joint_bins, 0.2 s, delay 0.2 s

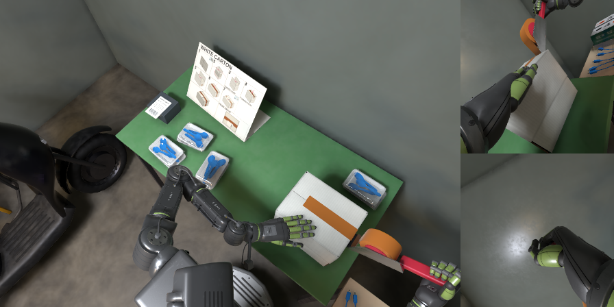R joints 9 49 0 101 49 12 147, 548 -400 430, 41 42 81, 90 -33 -29, 0, tips 35 65 102, 20 42 65, 6 40 64, -10 36 61, -23 34 59. L joints 52 37 -84 136 2 -63 63, 374 -27 171, 35 -28 -89, -68 58 -45, 29, tips 56 -104 74, 26 -143 97, 3 -153 102, -18 -144 98, -40 -122 87. Torso joints 450. Base. Camera 110 -99 1311, 29 36 -89, 68 -73 -7

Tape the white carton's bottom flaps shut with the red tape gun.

127 128 125 125 127 133 129 0 127 129 128 129 129 127 128 128 128 128 128 128 128 128 128 128 128 128 128 128 128 128 39 128 128 128 128 128 128 129 128 129 128 127 127 128 128 128 128 128 128 128
